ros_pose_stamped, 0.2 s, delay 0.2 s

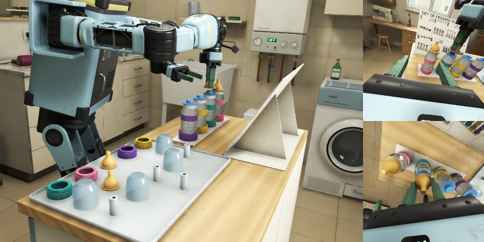R 502 -63 177, -1 -1 -100, 25 -97 0, 35. L 437 117 161, 89 -42 -18, -43 -90 -1, 74. Base. Camera 509 -1300 416, -8 95 -31, 99 10 5
right_pose: {position: {x: 0.5023, y: -0.0635, z: 0.1768}, orientation: {x: 0.992, y: 0.124, z: -0.004, w: 0.003}}
right_gripper: {position: 0.0346}
left_pose: {position: {x: 0.4367, y: 0.1172, z: 0.1613}, orientation: {x: 0.749, y: -0.171, z: 0.625, w: 0.139}}
left_gripper: {position: 0.0740}
base: {forward: 0.0000, left: 0.0000, turn_left: 0.000}

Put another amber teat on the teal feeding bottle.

right_pose: {position: {x: 0.5032, y: -0.0624, z: 0.1754}, orientation: {x: 0.992, y: 0.124, z: -0.003, w: 0.001}}
right_gripper: {position: 0.0000}
left_pose: {position: {x: 0.4367, y: 0.1169, z: 0.1614}, orientation: {x: 0.749, y: -0.171, z: 0.625, w: 0.139}}
base: {forward: 0.0002, left: 0.0000, turn_left: 0.000}
